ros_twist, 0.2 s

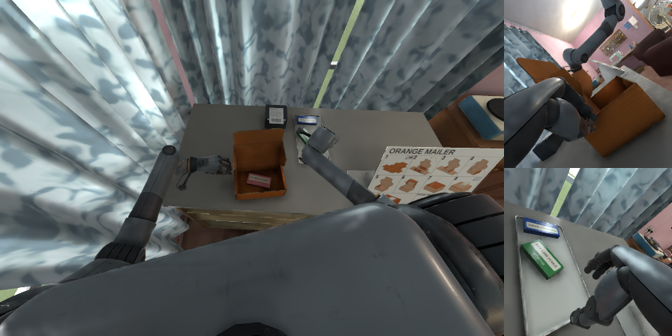R 475 -430 889, 7 -8 -99, 48 -87 10, 68, tips 16 4 124, 27 88 125, 6 89 125, -16 89 121. L 459 6 869, -3 -62 -78, 14 77 -62, 0, tips 16 -41 123, 24 -52 125, 6 -51 125, -13 -51 121. Base. Head -14 62. Camera 113 -16 1527, 46 -11 -88, -24 -97 0

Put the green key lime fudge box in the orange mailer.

right_twist: {linear: {x: 0.234, y: -0.043, z: -0.012}, angular: {x: 0.08, y: 0.08, z: -0.55}}
right_gripper: {position: 0.068}
right_thumb: {thumb_x: 0.000, thumb_y: 0.000, thumb_z: 0.000}
right_index: {index_x: 0.000, index_y: 0.000, index_z: 0.000}
right_middle: {middle_x: 0.000, middle_y: 0.000, middle_z: 0.000}
right_ring: {ring_x: 0.000, ring_y: 0.000, ring_z: 0.000}
left_twist: {linear: {x: 0.000, y: 0.000, z: 0.000}, angular: {x: 0.00, y: 0.00, z: 0.00}}
left_gripper: {position: 0.000}
left_thumb: {thumb_x: 0.000, thumb_y: 0.000, thumb_z: 0.000}
left_index: {index_x: 0.000, index_y: 0.000, index_z: 0.000}
left_middle: {middle_x: 0.000, middle_y: 0.000, middle_z: 0.000}
left_ring: {ring_x: 0.000, ring_y: 0.000, ring_z: 0.000}
cmd_vel: {linear: {x: 0.000, y: 0.000}, angular: {z: 0.00}}
head: {pan: 0.00, tilt: 0.00}
